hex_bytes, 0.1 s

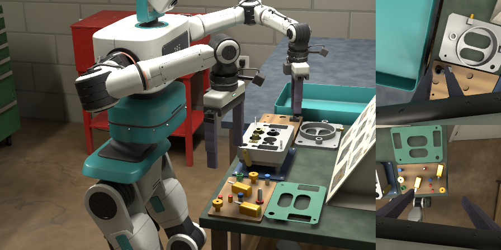R 69 625 1340, 0 100 0, -50 0 -87, 128. L 338 734 1907, 0 100 0, 7 0 -100, 32. Base. Camera 794, -1 38 92, 100 4 0

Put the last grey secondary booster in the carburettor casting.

800800800800800800000802800828800800800C0A800800800
